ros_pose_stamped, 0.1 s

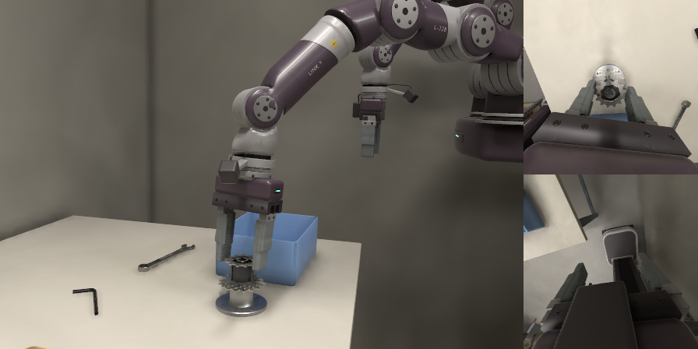R 344 68 207, 0 0 -100, 0 -100 0, 94. L 463 585 79, 4 11 -99, 99 -15 3, 54. Camera 206 1208 308, 34 -93 -15, -94 -35 3
right_pose: {position: {x: 0.3436, y: 0.0676, z: 0.2068}, orientation: {x: 1.000, y: 0.000, z: -0.001, w: 0.001}}
right_gripper: {position: 0.0940}
left_pose: {position: {x: 0.4628, y: 0.5853, z: 0.0793}, orientation: {x: -0.757, y: -0.650, z: -0.054, w: 0.029}}
left_gripper: {position: 0.0542}

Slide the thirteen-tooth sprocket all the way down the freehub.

right_pose: {position: {x: 0.3436, y: 0.0674, z: 0.2068}, orientation: {x: 1.000, y: 0.000, z: 0.000, w: 0.001}}
left_pose: {position: {x: 0.4626, y: 0.5854, z: 0.0770}, orientation: {x: -0.757, y: -0.650, z: -0.053, w: 0.029}}
left_gripper: {position: 0.0441}
